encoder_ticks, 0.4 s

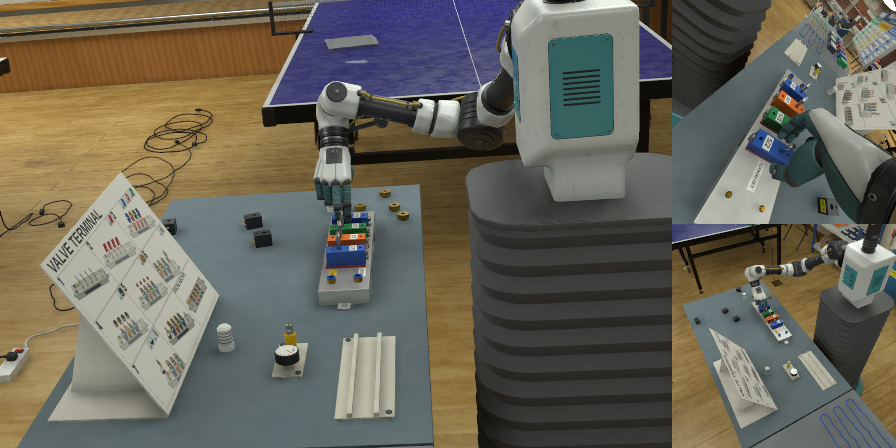R joints 17 45 91 83 -102 -80, 402 -381 74, 0 0 -100, 0 100 0, 40, tips 15 20 124, 23 74 126, 6 76 125, -10 41 62, -22 40 57. Torso joints 372. Base. Camera 221 1525 795, 10 -93 -36, -99 -7 -9
2237,2558,3087,2989,885,1142,40,15,20,124,23,74,126,6,76,125,-10,41,62,-22,40,57,372,0,0,2048

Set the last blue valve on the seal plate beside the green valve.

2269,2624,3140,3049,921,1296,41,15,20,124,23,74,126,6,75,126,-10,41,65,-21,39,59,372,0,0,2048
